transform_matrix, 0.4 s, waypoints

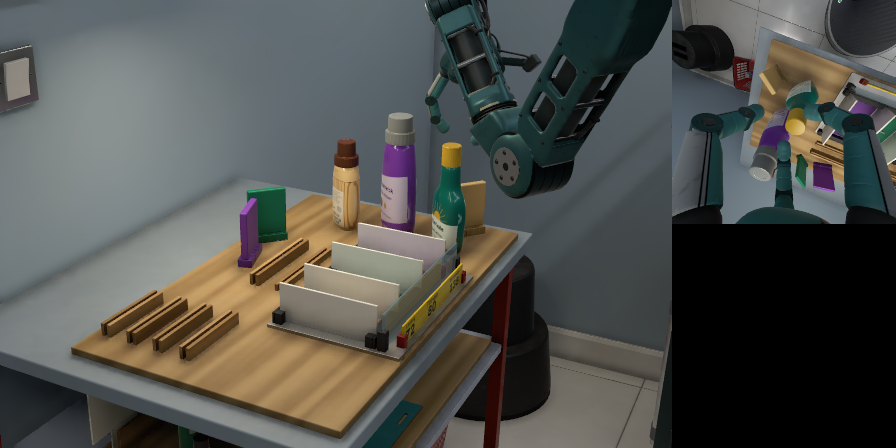R 186 -410 1086, -2 -22 -98, 69 71 -17, 54, tips 0 -35 152, 31 18 152, -30 18 152. Base. Camera 490 1038 1519, -6 -92 -38, -100 6 0
matrix: -0.726 0.687 -0.016 0.186 0.673 0.706 -0.220 -0.410 -0.140 -0.170 -0.975 1.086; gripper: 0.054; thumb: 0.000 -0.035 0.152; index: 0.031 0.018 0.152; middle: -0.030 0.018 0.152
base: 0.000 0.000 0.000

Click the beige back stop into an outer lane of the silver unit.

matrix: -0.744 0.659 -0.113 0.164 0.668 0.740 -0.080 -0.470 0.030 -0.135 -0.990 1.029; index: 0.030 0.018 0.152; middle: -0.031 0.017 0.152
